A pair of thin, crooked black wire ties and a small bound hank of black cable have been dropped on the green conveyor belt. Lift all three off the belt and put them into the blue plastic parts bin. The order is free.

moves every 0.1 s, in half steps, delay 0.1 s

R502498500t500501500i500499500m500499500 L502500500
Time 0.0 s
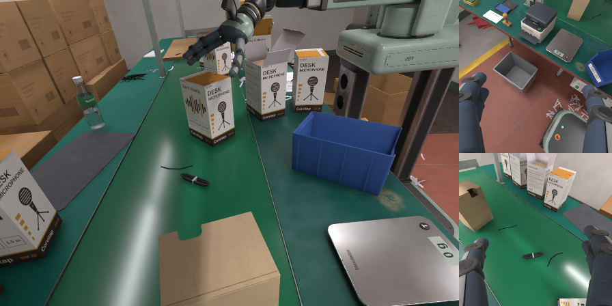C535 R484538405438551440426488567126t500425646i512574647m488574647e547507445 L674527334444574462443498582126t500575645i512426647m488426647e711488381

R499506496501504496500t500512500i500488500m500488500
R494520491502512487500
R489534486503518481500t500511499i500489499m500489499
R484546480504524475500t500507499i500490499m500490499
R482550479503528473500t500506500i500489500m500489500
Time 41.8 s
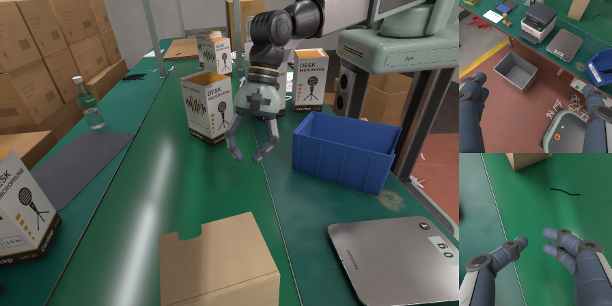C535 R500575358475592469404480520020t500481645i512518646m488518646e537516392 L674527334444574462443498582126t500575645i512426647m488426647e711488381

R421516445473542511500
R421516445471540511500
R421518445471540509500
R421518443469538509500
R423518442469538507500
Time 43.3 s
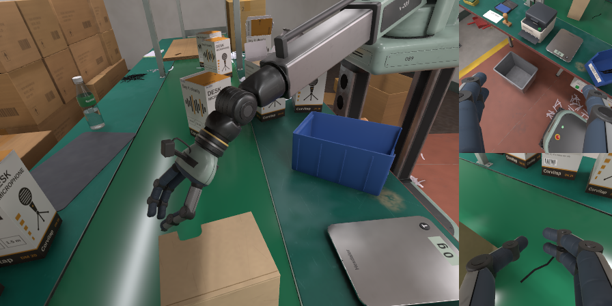C535 R460585329439564454441500580020t500481645i512518646m488518646e517540372 L674527334444574462443498582126t500575645i512426647m488426647e711488381

hold
R502502500 L502504500
R502514500e500518500 L502516500e500518500
R502534500e500536500 L502534500e500536500
R502552500e500554500 L502552500e500554500
R502560500e500562500 L502562500e500562500
R502562500e500564500 L502564500e500564500
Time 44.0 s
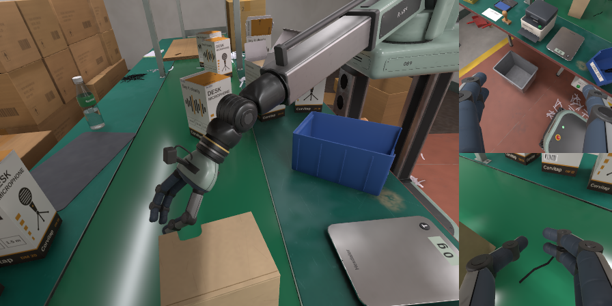C535 R460590329439564454441500580020t500481645i512518646m488518646e517545372 L674531334444574462443498582126t500575645i512426647m488426647e711493381

R502554500e500556500 L502556500e500558500
R500536500 L500538500
hold
hold
hold
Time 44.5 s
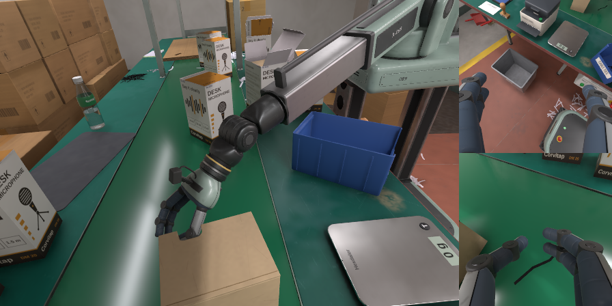C535 R460599329438564454441500580020t500481645i512518646m488518646e517555372 L674541334444574462443498582126t500575645i512426647m488426647e710503381

R507514495t500501500 L502500500
R510528490502500498500t500506498i500496499m500495499
R514538487t500503500i500497500m500497500
R512540488t500508497i500494498m500493498
R509536492t500499501i500499501m500500501
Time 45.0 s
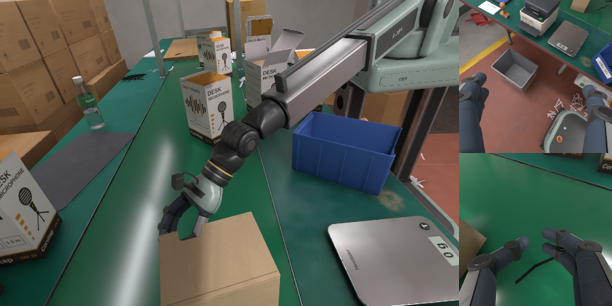C535 R461603328439565455441500580014t500485644i512516646m488515646e518557371 L674542334444574462443498582126t500575645i512426647m488426647e710503381

R507534495502500498500t500505499i500496499m500495499
R506524499t500496502i500502501m500502501
R505514503503500495500t500498501
R508504509505500493500i500502501
R508498513508500488500
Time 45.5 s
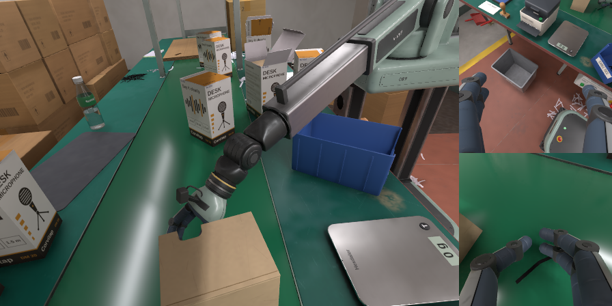C535 R463610327440567456441500580012t500485645i512514646m488513646e518562369 L674542334444574462443498582126t500575645i512426647m488426647e710503381

R513498518512500486500
R516498520513500483500
R518500521513500481500m500502501
R518500521513500481500
R518500523513500481500
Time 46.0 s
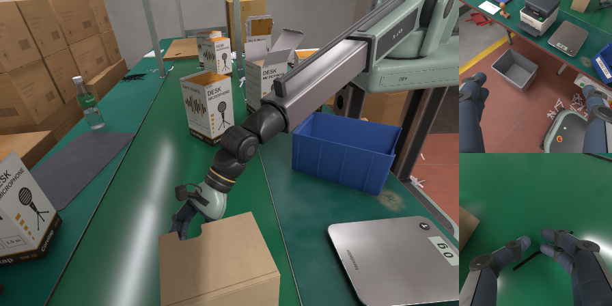C535 R465610331446575460441500580013t500485645i512515647m488514646e517558370 L674542334444574462443498582126t500575645i512426647m488426647e711503381

R521500525513500481500
R524500530513500481500
R529500536513500483500m500503501
R533500539510500486500
R533500539507500491500
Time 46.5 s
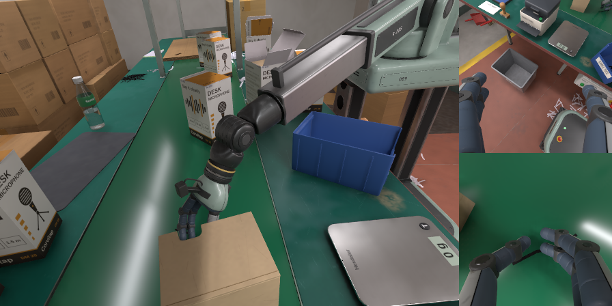C535 R470610337457585468440500580013t500485645i512515647m488514646e516553371 L674542334444574462443498582126t500575645i512426647m488426647e710503381

R528498534
R520492523
R512480512502500498500
R504468501502498500500
R500466498504492501500m500499500
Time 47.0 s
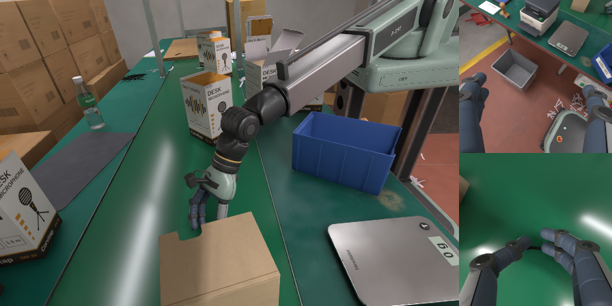C535 R475609342460587470440500580014t500485645i512515647m488516647e519551375 L674542334444574462443498582126t500575645i512426647m488426647e711503381

R500474500507484505500
R502484502511476506500
R503488506514470508500
R503490506516462509500
R503492508518458511500
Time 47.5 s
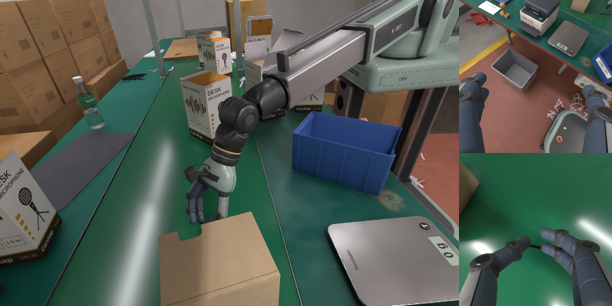C535 R475605342461587470432494573013t500485645i512515647m488515647e519547375 L674542334444574462443498582126t500575645i512426647m488426647e710503381

R503494508518456511500
R506494509518454511500
R506494509518454511500
R506496511519452513500
R504496511519452513500
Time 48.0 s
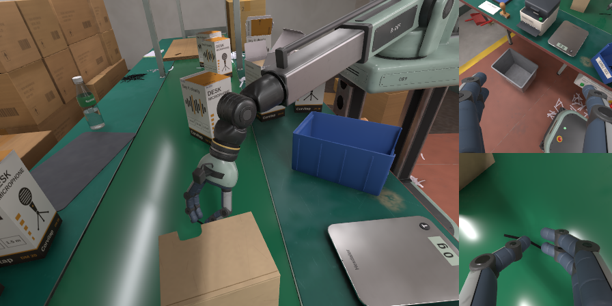C535 R476604344464588469413480545013t500485645i512515647m488515647e518546377 L674542334444574462443498582126t500575645i512426647m488426647e711503381

R504498511519452513500
R506496509518452511500
R506498509518452511500
R506498509518452511500
R506498511517452513500
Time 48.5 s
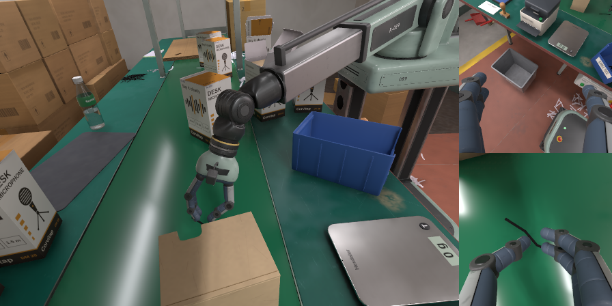C535 R476603346466589469406469514013t500485645i512515647m488515647e517545379 L674542334444574462443498582126t500575645i512426647m488426647e710503381

R506498509517452513500
R506498509517452513500
R506498509516452511500
R504498511516452511500
R504498511514452512500
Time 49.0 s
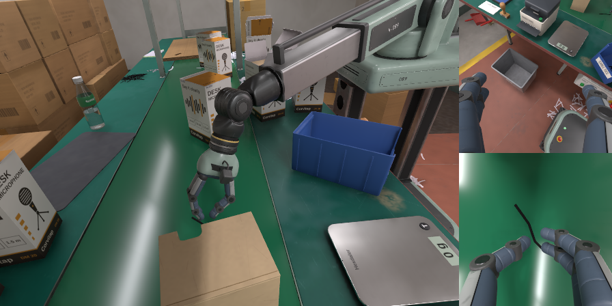C535 R477604348469590468412461475013t500485645i512515647m488515647e517545381 L674542334444574462443498582126t500575645i512426647m488426647e711503381

R504500511515452514500
R506500509515454514500
R505500507514456512500
R505500507512460510500
R503500508510464508500
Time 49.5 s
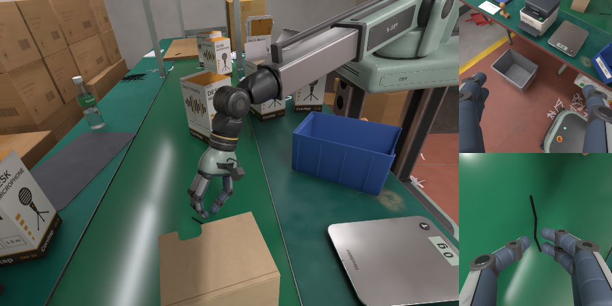C535 R478604350471590468426458447013t500485645i512515647m488515647e517545383 L674542334444574462443498582126t500575645i512426647m488426647e711503381

R503500506510470508500
R503500506507476507500
hold
R502498502
hold
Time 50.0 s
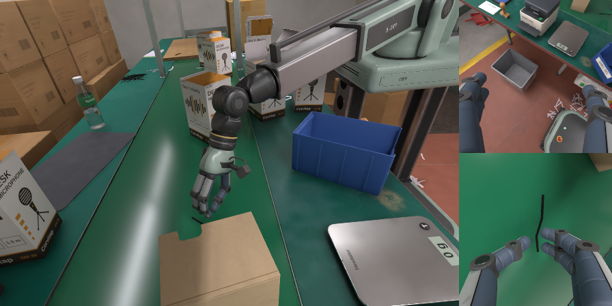C535 R479604351473591467441458431013t500485645i512515647m488515647e516545384 L674542334444574462443498582126t500575645i512426647m488426647e711503381

hold
R501500496500508500500
R499504492500518500500
R498508486500528500500
R497512482500536500500
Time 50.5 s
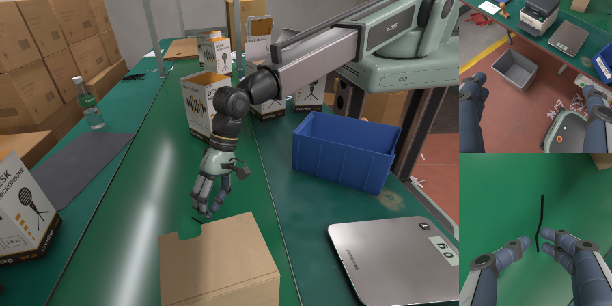C535 R478605351472591469438458434013t500485645i512515647m488515647e516545384 L674542334444574462443498582126t500575645i512426647m488426647e711503381

R497512480500540500500
R495512481500542502500
R495510483500538502500
R495512485500532500500
R494514487500524500500
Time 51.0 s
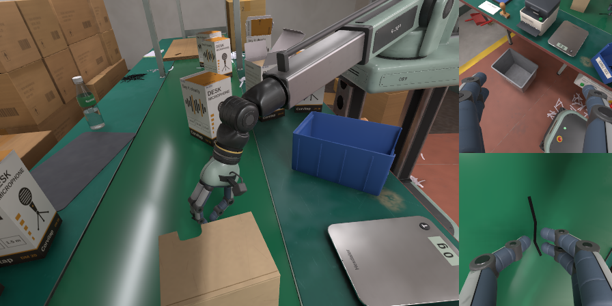C535 R477608347464591478422458454013t500485645i512515647m488515647e519548375 L674542334444574462443498582126t500575645i512426647m488426647e710503381

R494518489500516500500
R495514493
hold
hold
Rt500498501
